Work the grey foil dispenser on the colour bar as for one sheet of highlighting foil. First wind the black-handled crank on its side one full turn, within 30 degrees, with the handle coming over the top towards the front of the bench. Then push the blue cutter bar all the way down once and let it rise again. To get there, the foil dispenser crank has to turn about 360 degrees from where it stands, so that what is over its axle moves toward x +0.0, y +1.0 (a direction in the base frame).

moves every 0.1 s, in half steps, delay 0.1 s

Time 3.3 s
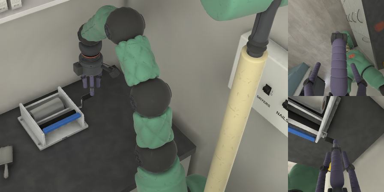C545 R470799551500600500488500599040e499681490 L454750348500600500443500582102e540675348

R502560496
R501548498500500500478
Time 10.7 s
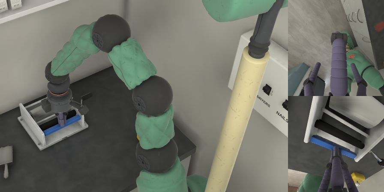C545 R446813522500600500489500599002e491685488 L454750348500600500443500582102e540675348

R504448497
R507422495500500500540
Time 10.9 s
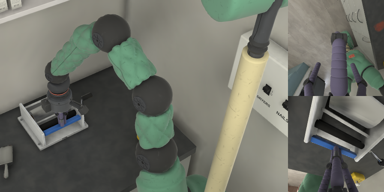C545 R446812522500600500489500599002e492684487 L453750348500600500443500582102e540675348

R514404485500500500540
R521396475500500500540
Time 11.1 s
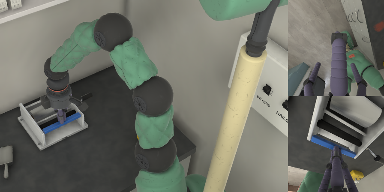C545 R446806522500600500489500599002e496680484 L453750348500600500443500582102e540675348

R528400465500500500540
R534412458500500500540
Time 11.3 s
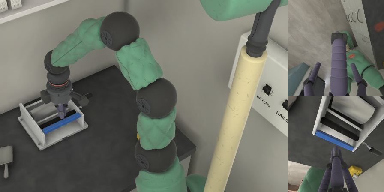C545 R448798520500600500489500599008e501676479 L454750348500600500443500582102e540675348

R533432460498500499540
R529450467498500499540
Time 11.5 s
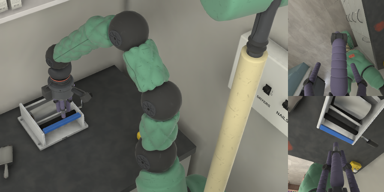C545 R450791516500600501489499599043e506673475 L454750348500600500443500582102e540675348

R519470480498500499540
R510484489500500500540
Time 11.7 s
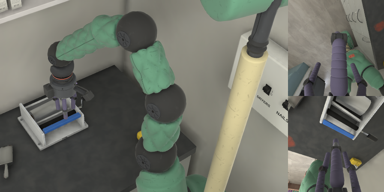C545 R453787514500600500489500599052e509672473 L454750348500600500443500582102e540675348

R504492495500500500540
R503496499500500500523
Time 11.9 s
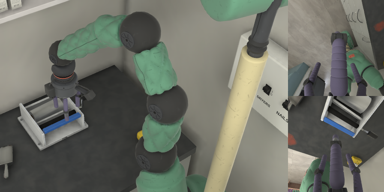C545 R453786513500600500489500599087e510671472 L454750348500600500443500582102e540675348

hold
hold
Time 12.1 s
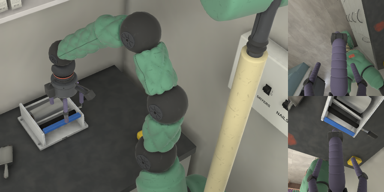C545 R453786513500600500489500599100e510671472 L453750348500600500443500582102e540675348

hold
hold
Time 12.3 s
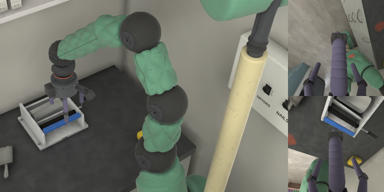C545 R453786513500600500489500599101e510671472 L453750348500600500443500582102e540675348

hold
hold
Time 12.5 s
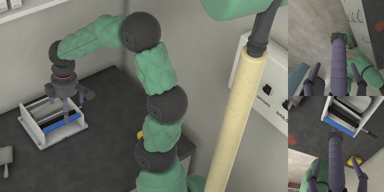C545 R453786513500600500489500599101e509671472 L454750348500600500443500582102e540675348

hold
hold
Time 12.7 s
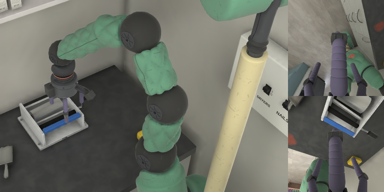C545 R453786513500600500489500599101e509671473 L454750348500600500443500582102e540675348

hold
hold
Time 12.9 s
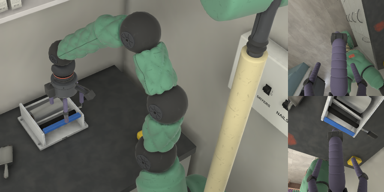C545 R453786513500600500489500599101e509671473 L454750348500600500443500582102e540675348

done
